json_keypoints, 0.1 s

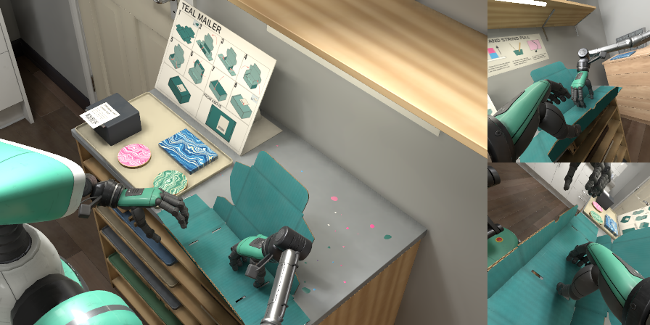R 495 -60 837, -5 0 -100, -6 100 1, 54, tips 18 16 124, 21 84 125, 4 87 125, -12 86 122, -27 88 109. L 392 102 936, 22 -61 -76, -70 45 -56, 62, tips 15 -9 124, 21 -85 125, 4 -85 125, -12 -86 121, -28 -88 109. Base. Camera -104 -717 2083, 47 53 -70, 75 -66 1
{"right": {"points": [500.8, -60.8, 957.0, 496.8, -97.4, 837.0, 492.4, -23.3, 837.4], "thumb": [17.7, 16.2, 124.2], "index": [21.4, 84.2, 125.1], "middle": [3.7, 86.7, 124.5], "ring": [-12.4, 86.2, 121.7], "little": [-27.4, 87.7, 108.9]}, "left": {"points": [365.7, 174.8, 1027.3, 363.6, 120.4, 912.9, 420.5, 83.6, 958.5], "thumb": [14.9, -8.6, 124.2], "index": [20.7, -85.3, 125.1], "middle": [4.3, -85.4, 125.0], "ring": [-12.4, -85.7, 121.4], "little": [-27.9, -87.7, 109.3]}, "base": [0.0, 0.0, 0.000]}

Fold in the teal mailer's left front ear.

{"right": {"points": [502.4, -66.3, 945.7, 498.7, -106.8, 825.9, 492.7, -26.6, 825.9], "thumb": [15.1, 9.6, 124.4], "index": [21.4, 84.4, 125.1], "middle": [3.8, 84.8, 124.8], "ring": [-12.5, 86.1, 121.7], "little": [-27.3, 87.5, 109.7]}, "left": {"points": [373.7, 186.9, 1018.5, 362.3, 124.7, 908.5, 427.9, 95.8, 948.8], "thumb": [15.0, -8.2, 124.2], "index": [20.6, -85.5, 125.1], "middle": [4.3, -85.6, 125.0], "ring": [-12.4, -85.9, 121.4], "little": [-27.8, -87.7, 109.3]}, "base": [0.1, -0.1, 0.000]}
